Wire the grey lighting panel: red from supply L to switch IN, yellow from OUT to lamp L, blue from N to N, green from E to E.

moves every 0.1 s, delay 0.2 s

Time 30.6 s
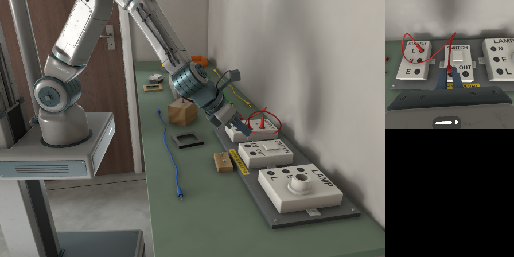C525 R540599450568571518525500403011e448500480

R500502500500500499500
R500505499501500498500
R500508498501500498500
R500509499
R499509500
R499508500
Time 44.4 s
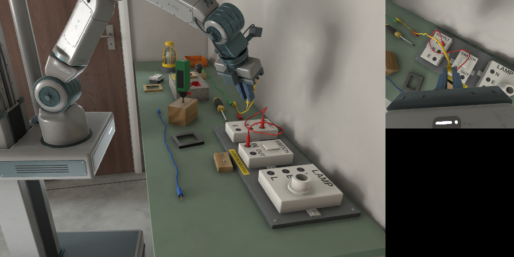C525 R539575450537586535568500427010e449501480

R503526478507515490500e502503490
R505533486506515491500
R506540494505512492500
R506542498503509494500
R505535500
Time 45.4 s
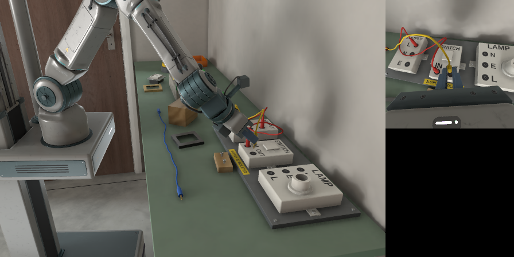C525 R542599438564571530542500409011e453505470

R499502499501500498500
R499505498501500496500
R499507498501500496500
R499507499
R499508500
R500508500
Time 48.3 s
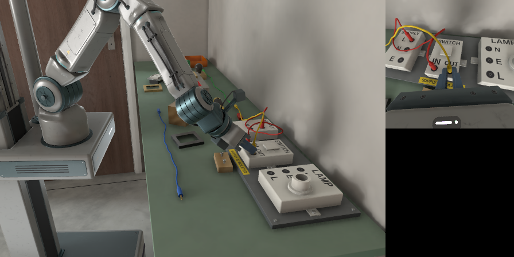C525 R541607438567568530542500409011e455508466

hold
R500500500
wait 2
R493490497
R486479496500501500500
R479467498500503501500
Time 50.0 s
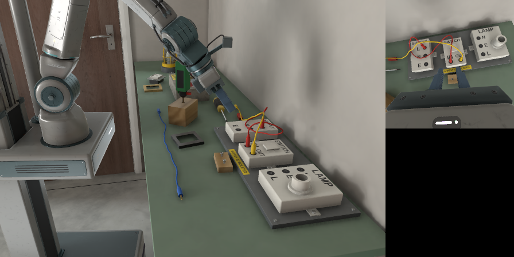C525 R527580450555583503505500400030e427490487

R506503534502516511504
R506504533502516511500
R507505534503516511504
R508507534503517510500
R508507533504516510504
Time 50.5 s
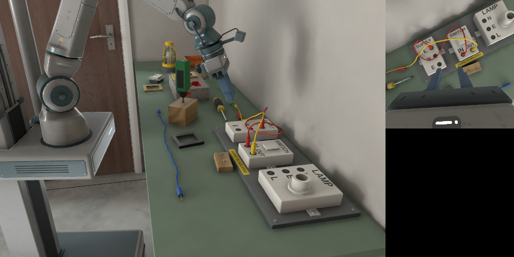C525 R530580466539592492479500402038e432493502

R508506533505516510500
R508506533505516510504
R508506533505516509500
R508507533506516508504e522520518
R508507532507516508500
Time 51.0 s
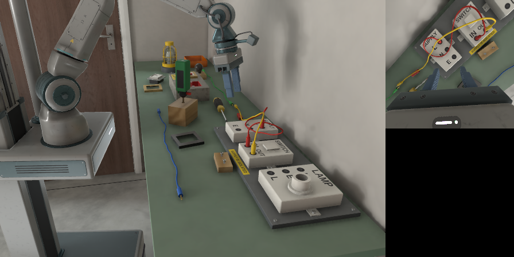C525 R535583485517598489449499414050e444501515

R509507533507516508504
R508506532508516508500
R507507532508515507500
R507508532509516507500
R507508532509516507500
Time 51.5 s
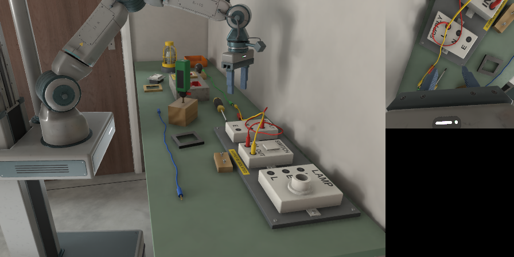C525 R540586502501600499426499432058e455511522

R507509532509516506500
R507509531509516505503
R506510532510516504500
R505511531510516504500
R505511531510516503500e505509505
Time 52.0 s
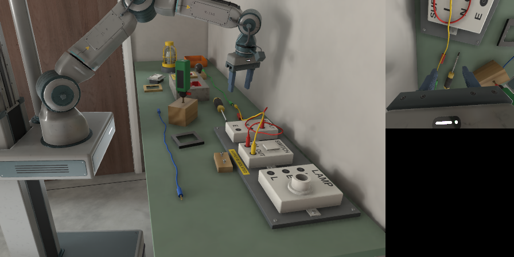C525 R544591519492598515410499456061e463519523

R505512531511516503500e503508506
R504513531511516502500
R504513530511516502500
R503516532510514501500
R503518533508512501500
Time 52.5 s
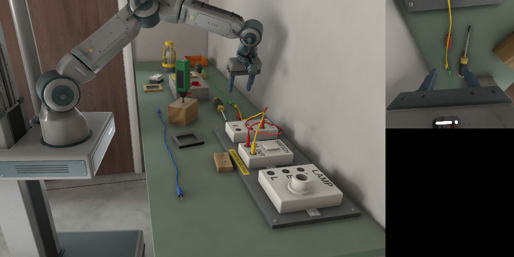C525 R547597535494593535401500484061e465523525

R501515528505508500500
R501510520
R500505509
R500502503
hold
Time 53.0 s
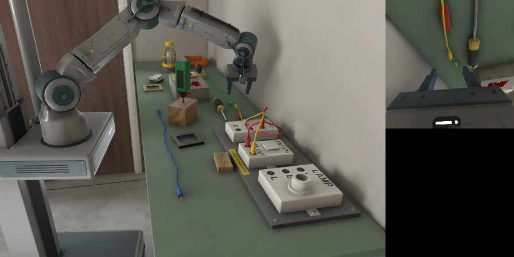C525 R548605550501589547400500502061e465525528

hold
R499505500503499500465
R499510500506498500500
R499516500509497500500
R499519501510497500500
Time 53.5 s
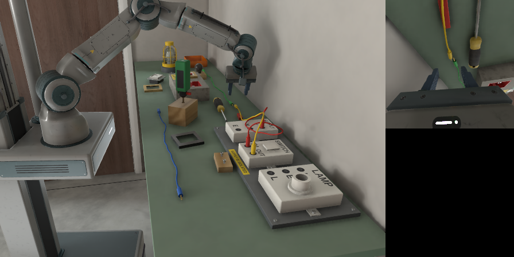C525 R548606551501588548400500501053e465526528

R498521501510497501500
R498521501509497501500e512513495
R499518500e509511498
R500514500e505508500
R500507500
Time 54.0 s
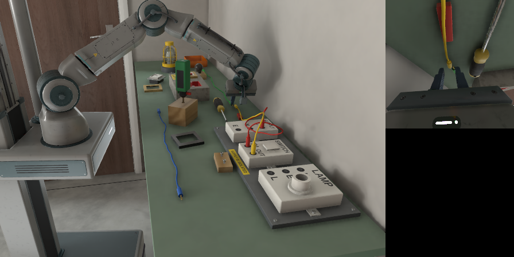C525 R547616551497579561400500496026e471530524

hold
hold
hold
R500499500501500500474
hold
R500500499500500500500
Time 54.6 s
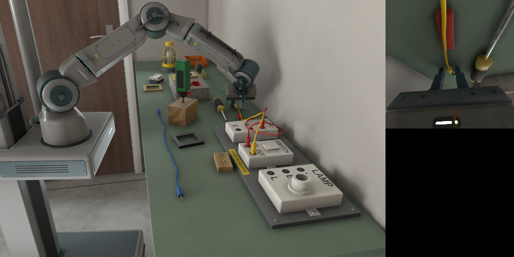C525 R547619551497578562400500495026e472532524

hold
R500498500
R500489498
R500476496499499499500
R500461492497496499500
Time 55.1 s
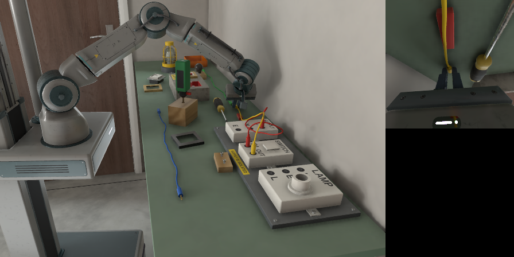C525 R547619551497578563400500495011e472532523

R499450490493492499500
R499447489490489499500e490487500
R498448490488487498500e493492502
R498450488487485497500
R499452483487485496500
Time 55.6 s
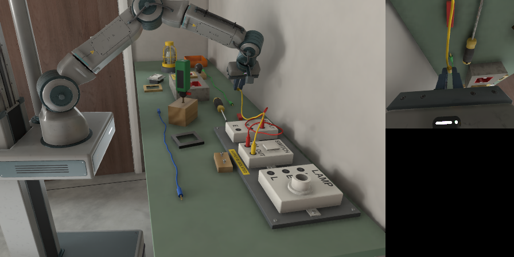C525 R547596546491584553401500483011e468525522

R499456474487485496500
R499461467487485495500
R498470459488485494500
R498480453488485493500
R499490448488485493500
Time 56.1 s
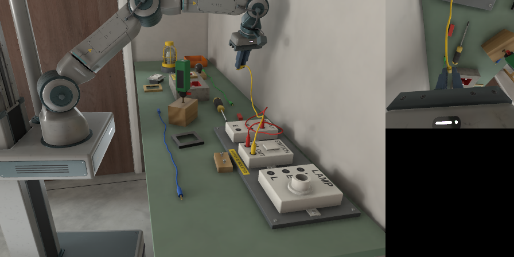C525 R546573534487595529409500457011e466522520

R499497447489486492500e491487497
R499502447489486492500
R498504447489485491500
R499504446489485490500
R499504446490485490500
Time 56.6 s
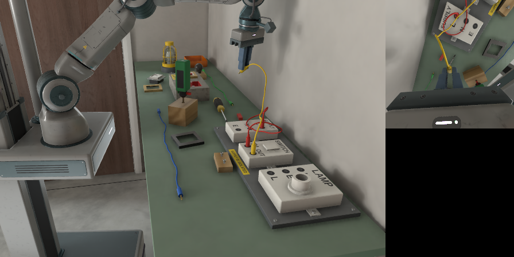C525 R545570507495600506424500435011e461515517

R499503446491486489500
R499504446492486489500
R499503446492486488500e485485488
R500503446492485488500
R500503446493485488500
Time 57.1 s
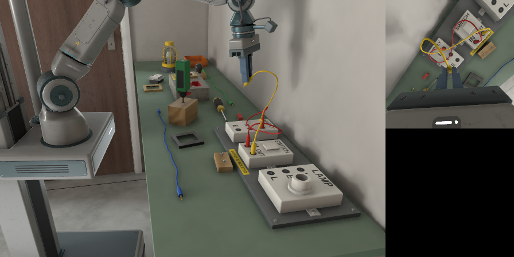C525 R543572479514599491444501417011e453506511

R499503446494486488500
R499503446495486487500
R500503447495485487500
R500503446496485486500
R500505446497486486500
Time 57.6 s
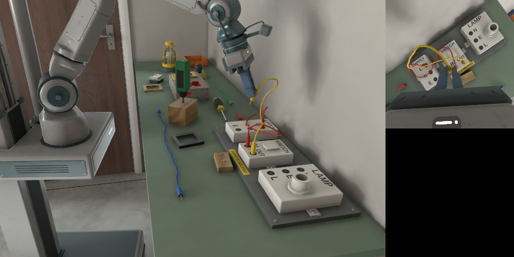C525 R542574451538592487468500405011e446499500

R501509447498486486500
R503515449498485487500e505505456
R506524453499485487500e510511454
R508532460500486487500e514517452
R510538472500490490500
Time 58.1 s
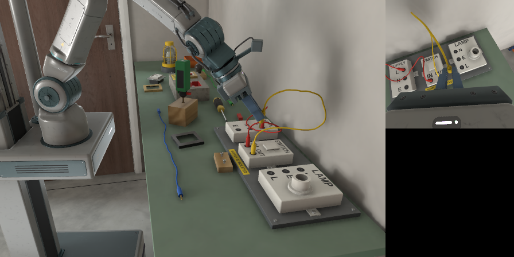C525 R543580424561580496494500400011e443497479

R511541485500493493500
R510533496
R506522499
R502509500
hold
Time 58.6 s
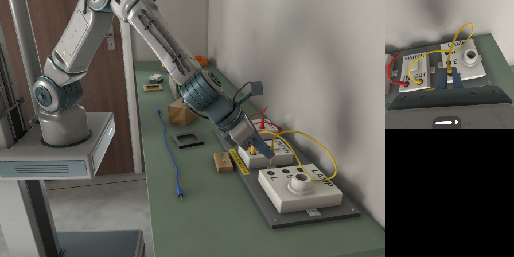C525 R547598414570571506508501400011e451507460

R500500500
hold
hold
R501503501499500501500
R502506501499500502500
R502508501
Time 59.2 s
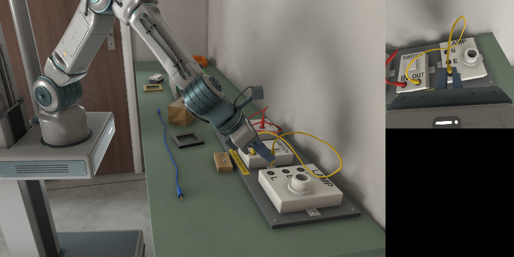C525 R548599414570571506508500400011e452508459

R501508500
R499507500
R500507500
R500508500
R500510500
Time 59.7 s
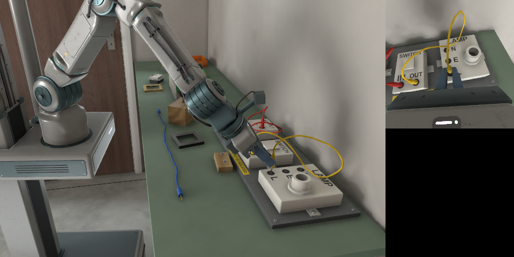C525 R548603414569572505508500400011e454510459

R500510500
R500511500
R500512500500500501500
R500514500
R500512500500500502500
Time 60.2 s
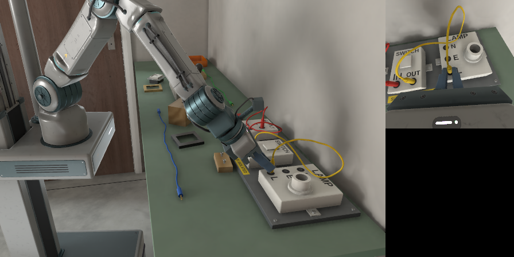C525 R548606414570572505508499400011e455511457

hold
hold
R500508500
R500505500500500502500
R500501500
R500499500
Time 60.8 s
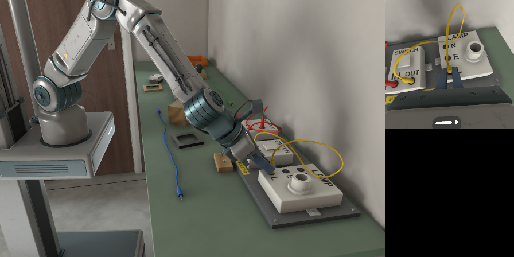C525 R548607414570571505508499400011e455512457

R500498500
hold
hold
R500498500500500499510
R500498500500500499507
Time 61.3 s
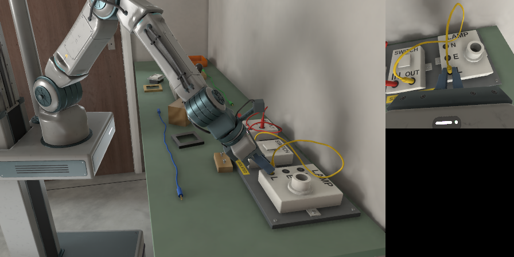C525 R548607414569573505508499400011e455511457

hold
hold
hold
hold
R492490499
R484479499500499501500
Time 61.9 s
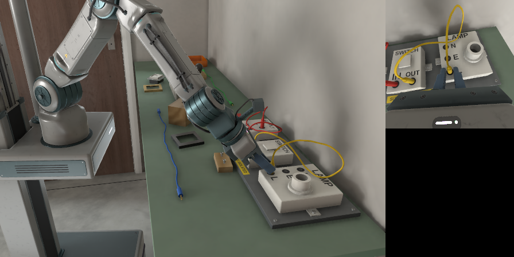C525 R548607414569572505508499400018e455511457

R478472498500496504500
R478474498499491507503
R482480498498487510500
R485484498498485511504
R487487498497485511500
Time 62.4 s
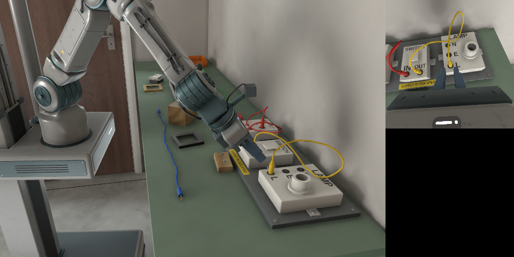C525 R540597414565575509514500401021e449506460

R487488498496485511504
R486488499495484511500
R486490499495484511505
R485491497495485510500
R483493497494485510505
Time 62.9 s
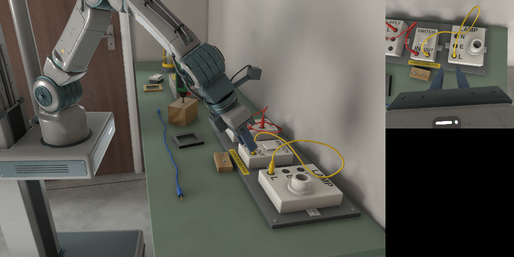C525 R533590413545587519540499408029e450506461

R482496498493485510500
R483498499493485509505e505502506
R483501498492484508500
R483503498492484508504
R483505498491485508500
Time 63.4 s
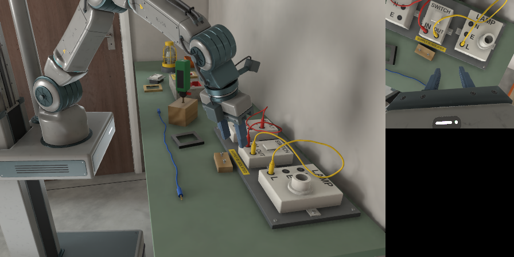C525 R525587412525595519561500421044e452507462

R484507499491485508505
R484508499490485507500
R485508498490485506505
R485508498490485506500
R485509498489485505500
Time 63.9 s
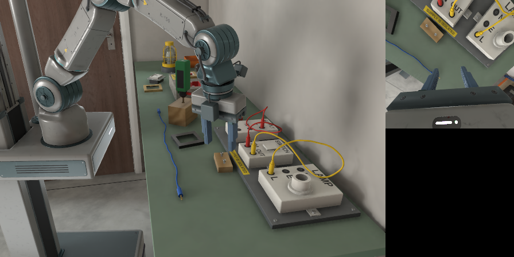C525 R515589411505600507583500444053e452506466

R486509499489485504500
R485509499489484504500
R486510498489485504500
R486510499489485503503
R486509499488485502500
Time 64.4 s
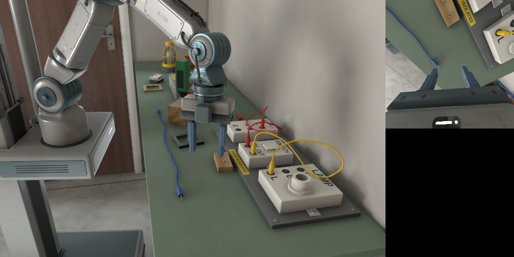C525 R508594410497599488595500469058e450502472

R486509499488485501500
R486509498488485501500
R486510498488485500500
R486510499488485499500
R486510499490487499500
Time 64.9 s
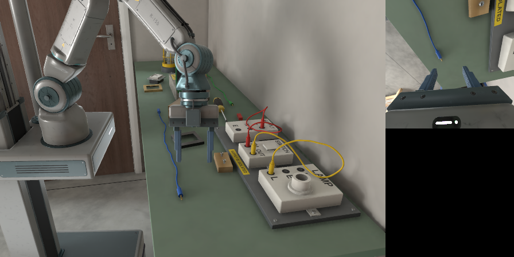C525 R500599409499595467600500496061e444498479

R485511499493491499500
R486511499496494500500
R491507500498497500500
hold
hold
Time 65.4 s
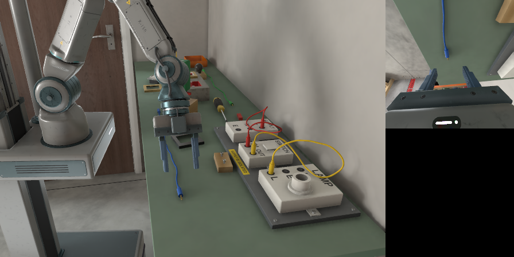C525 R493605409508588454599500516061e441495483

hold
R500505499496501500465
R500511499492500499500
R500516500488500498500
R499519499486500497500
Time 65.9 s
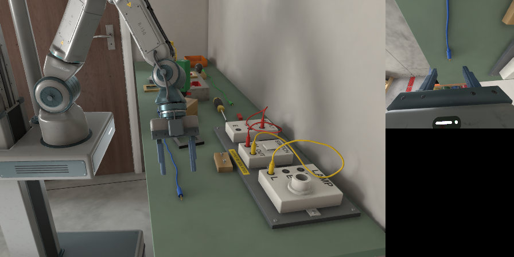C525 R492606409508587452599500516061e442496485

R500520499486500497500
R500520500487500497500
R500518499491500498500
R500515499495500499500
R499509499
